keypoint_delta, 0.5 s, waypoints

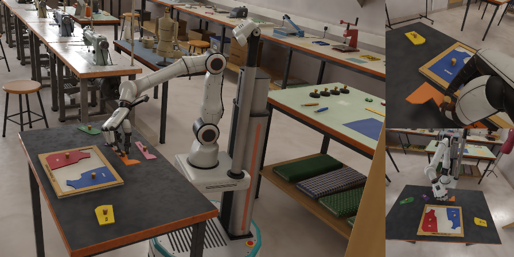R -241 839 1608, 28 91 -30, -66 -4 -75, 2, tips 21 50 177, 22 84 178, 9 62 97, -14 59 86, -31 57 78. Base. Camera 1711, 3 40 92, 100 -8 0

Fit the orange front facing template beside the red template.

R499485515473499472471500488t501504499i500497499m500500500r500500500l500500500 B500500500
